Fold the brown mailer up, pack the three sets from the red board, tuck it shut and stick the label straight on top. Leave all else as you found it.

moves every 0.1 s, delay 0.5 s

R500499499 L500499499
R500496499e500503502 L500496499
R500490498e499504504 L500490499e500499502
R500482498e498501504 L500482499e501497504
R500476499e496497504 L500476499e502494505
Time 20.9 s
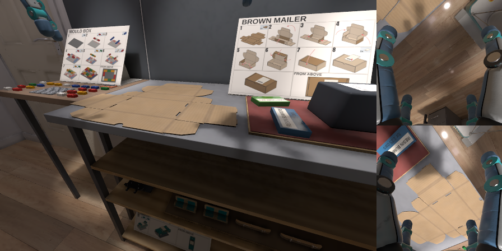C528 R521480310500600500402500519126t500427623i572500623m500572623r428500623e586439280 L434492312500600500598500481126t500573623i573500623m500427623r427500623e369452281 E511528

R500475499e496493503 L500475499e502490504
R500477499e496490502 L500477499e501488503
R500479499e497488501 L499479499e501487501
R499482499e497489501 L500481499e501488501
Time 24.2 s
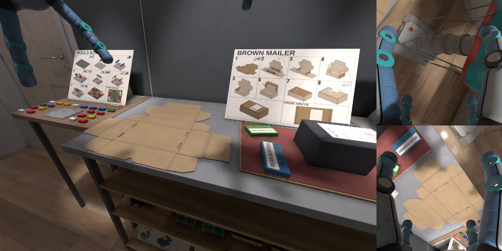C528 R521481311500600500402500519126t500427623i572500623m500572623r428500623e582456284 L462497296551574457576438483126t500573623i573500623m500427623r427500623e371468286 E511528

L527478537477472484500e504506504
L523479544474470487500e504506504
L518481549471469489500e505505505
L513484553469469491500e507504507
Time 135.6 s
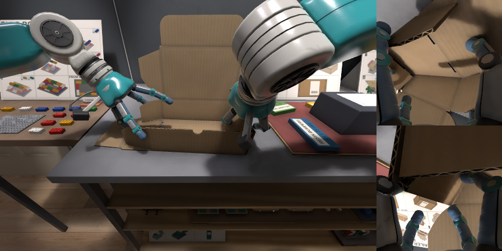C535 R534543327522570567449450569059t500457623i544500623m500529621r457500623e591480297 L473548327560580502421560486114t500553627i579500620m500426623r426500622e390511276 E500536

R500503500
R500506500i497500500
R500508501
R499508501
R500508500
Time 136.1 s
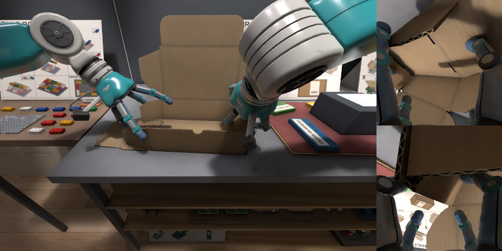C535 R534543327521571568447450569071t500457623i544500623m500542623r457500623e591480297 L473548327560580502421560486114t500553627i579500620m500426623r426500622e390511276 E500536

R500507500
R500504500
hold
Ri500500501
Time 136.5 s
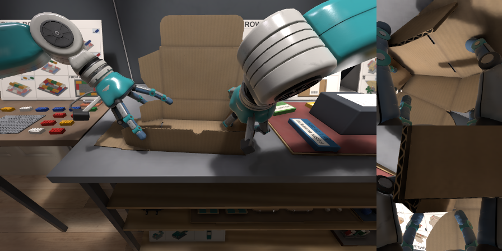C535 R534546327521571568448449569072t500457623i542500623m500543623r457500623e591482296 L473548327560580502421560486114t500553627i579500620m500426623r426500622e390511276 E500536

R500500501i501500500
Ri501500500
hold
R499499500i501500500
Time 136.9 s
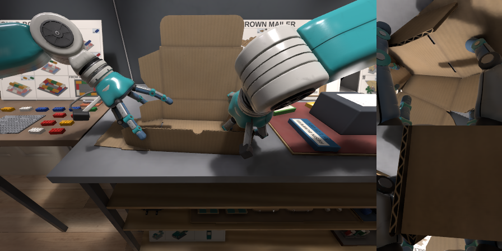C535 R534548327521571568448450569072t500457623i542500623m500543623r457500623e591483296 L473548327560580502421560486114t500553627i579500620m500426623r426500622e390511276 E500536

R499494500
R498488500
R499486501
R499487501
R500492502500496500500i498500500
R501498502500493500500e507492499
R501500502500495499500i497500500
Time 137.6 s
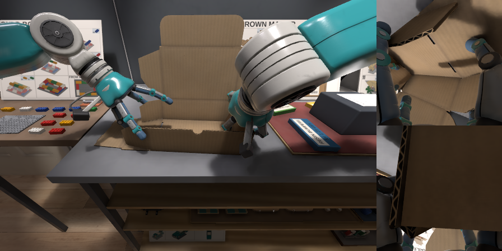C535 R534546327521571568447450569072t500457623i544500623m500543623r457500623e591482296 L473548327560580502421560486114t500553627i579500620m500426623r426500622e390511276 E500536

R500500501
Ri496500500
Ri496500500
Ri496500500
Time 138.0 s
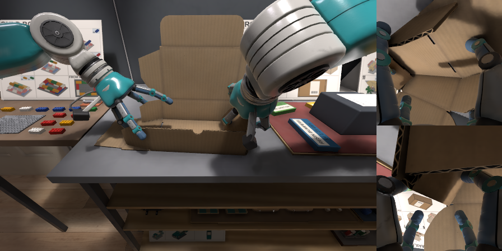C535 R534543327517571569444449566072t500457623i545500623m500543623r457500623e593479296 L473548327560580502421560486114t500553627i579500620m500426623r426500622e390511276 E500536

R500500500499499500500t500502500i496500500m500499500r501500500
R500501499493497501500t500504499i494500499m500494499r506500499 L496513498
R499503498487494502500t500509499i488500498m500487498r513500498 L496514498
R499503498485493503500t500499500i499500500m500501500r500500501 L496515498
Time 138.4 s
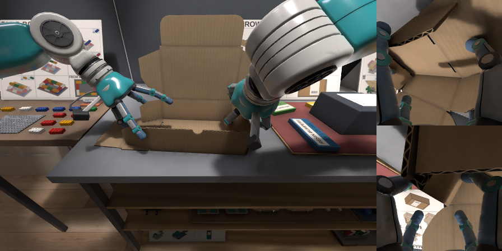C535 R534543327516570569443450565072t500457623i544500623m500543623r457500623e593478296 L473548327560580502421560486114t500553627i579500620m500426623r426500622e390511276 E500536

R499503498485493503500t500502501i497500501m500499501r502500501 L496516498
R498503498484494504500t500502500i497500500m500498500r502500500
R497503498484495505500t500507499i490500498m500490498r510500498
R497503499484496506500
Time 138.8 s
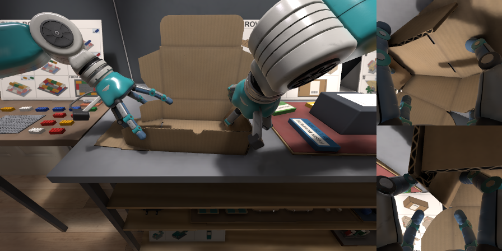C535 R534544327512577563441455567062t500461622i540500623m500537622r463500622e595477296 L473548327560580502421560486114t500553627i579500620m500426623r426500622e389511276 E500536

R497504499484497506500t500500501i500500501m500502501r498500501
R497503499485497507500
R496503498485497507500e505499498
R496504499484497507500t500499500i502500500
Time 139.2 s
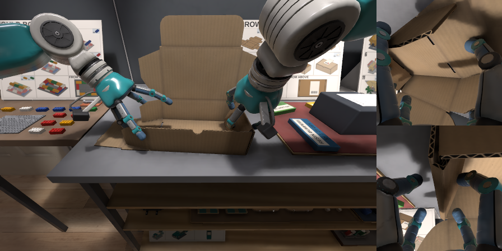C535 R533546325504588547437466570058t500464623i537500623m500535623r465500623e599475294 L473549327560580502421559486113t500551627i579500620m500426623r426500622e389511276 E500536

R496504500485497506500t500501500i499500500m500499500r500500499
R496506500487497503500i499500500m500499500r501500500
R496508500489498500500
R496510500493499496500i499500500
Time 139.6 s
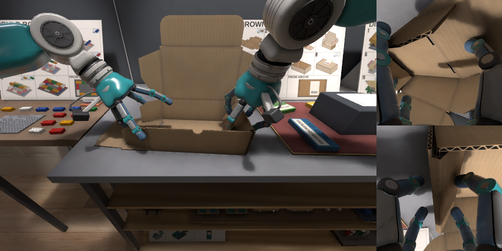C535 R531547324492597522436478574056t500465623i536500623m500534623r466500623e603474293 L473548327560580502421559486112t500551626i579500620m500426623r426500622e389511276 E500536

R497510500498500493500i498500500
R498507500
R499502501500500498500
hold
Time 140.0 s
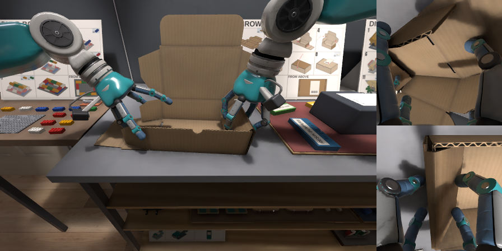C535 R529550323486599502434489574055t500466623i536500623m500534623r466500623e601477294 L473548327560580502421559486112t500551626i579500620m500426623r426500622e389511276 E500536

hold
hold
hold
hold
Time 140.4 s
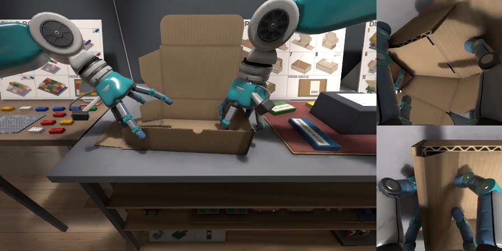C535 R529553323493600500434495575055t500466623i535500623m500534623r466500623e597478295 L473548327560580502421559486112t500551626i579500620m500426623r426500622e389511276 E500536

hold
R499500501
hold
Ri498500499
hold
R500500501t500506500i499500500m500495500
R501500501
R502500501t500501500m500499500r501500500
R502500501t500510496i485500496m500485495r516500495
R502500500t500520491i471500488m500472487r530500487
R502500500t500525487i464500480m500465480r535500480
R500499500t500518490i477500487m500477487r527500485
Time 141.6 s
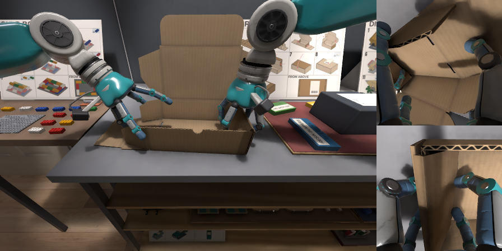C535 R529553323493600500433495575051t500468624i534500623m500533623r466500623e596478295 L473548327560580502421559486112t500551626i579500620m500426623r426500622e389511276 E500536

R498499500t500516492i485500493m500484493r526500485
R498499500t500514494i485500492m500484492r524500487
R499499500i484500491r524500486
Rt500514492m500483489r525500484
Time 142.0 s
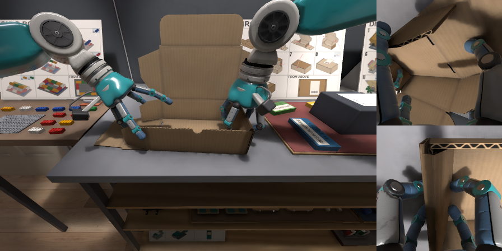C535 R530553323493600500434495575023t500480619i517500618m500516617r480500619e597478295 L473548327559580502421559486112t500551626i579500620m500426623r426500622e389511276 E500536

Ri484500489
hold
Rm500483488
hold
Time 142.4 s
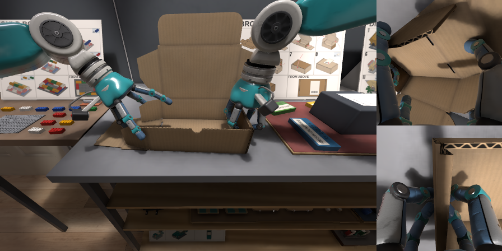C535 R531554323493600501434495575011t500485619i510500616m500510616r483500619e598478295 L473548327560580502421559486112t500551627i579500620m500426623r426500622e389511276 E500536

hold
R499501500
R499503500
R499504500
R499504500
R499505500
R499506500
R499507500
hold
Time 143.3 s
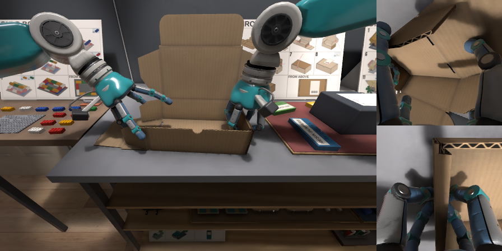C535 R531554323493600501434495575011t500485619i510500616m500510616r483500619e598479295 L473548327559580502421559486112t500551627i579500620m500426623r426500622e389511276 E500536

hold
R499508500
R500510500
R500511500
R500513500
R501515500
R501516500
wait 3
R501510500
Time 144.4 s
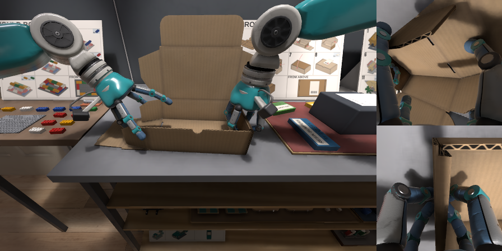C535 R531555324493600502434494575011t500485619i510500616m500510616r483500619e598479295 L473548328560580502421559486112t500551627i578500621m500426623r426500622e390511276 E500536

R501505500 L498516499
R501500500
R501496500i484500490m500484490r524500485 L498517499
R501495500t500508496i491500495m500490495r517500491
Rt500498501i504500502m500503502r504500499e501495500
Rt500491504i513500506m500513506r493500503
Rt500489504i515500506m500515506r490500504
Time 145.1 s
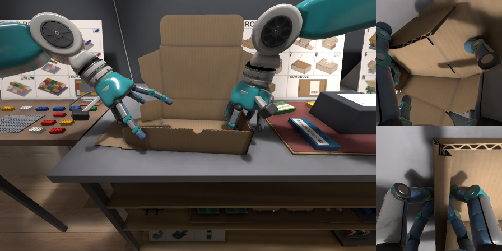C535 R531554323493600501434495575011t500485619i510500616m500510616r484500619e598479294 L473548327559580502421559486112t500551626i578500621m500426623r426500622e390511276 E500536

Rt500491503i514500505m500515505r490500503
Rt500497501i510500503m500510503r495500502
R500500501m500507501r499500500
Rm500499500
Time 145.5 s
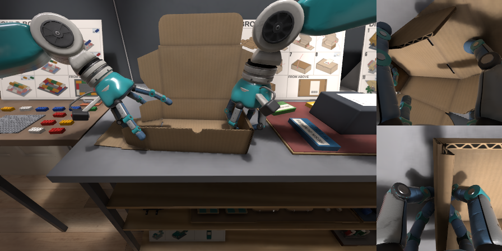C535 R531553323493600501434495575015t500484620i513500618m500512618r484500620e598478294 L473549327559581502420559486111t500550626i578500621m500426623r426500622e390511276 E500536

Ri501500500m500496499
Ri499500500
R500498501503500499500t500491500i508500499m500506499r491500500
R500494502508500497500t500483500i514500498m500517498r483500500
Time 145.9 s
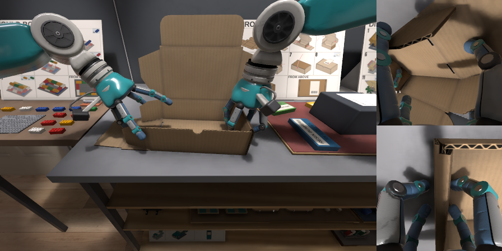C535 R532553323493600500433495574041t500474623i529500624m500529624r474500623e598478295 L473549328559581502420559486111t500550626i578500621m500426623r426500622e390511276 E500536

R500491504512501495500i512500499m500519498r484500500
R500491504513501495500i508500499
R501492502514501495500m500503500
R503492501516501496500m500498501
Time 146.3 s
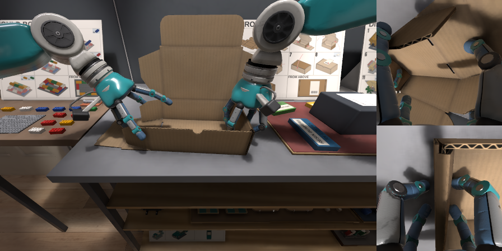C535 R532553323493600502433494574043t500472623i531500624m500529624r473500623e599477294 L473549327559581502420559486111t500550626i578500621m500426623r426500622e390511276 E500536

R504491501518501497500
R505492500519502498500i498500500
R505492500518503498500i497500500
R506494499517506497500i496500500m500499500
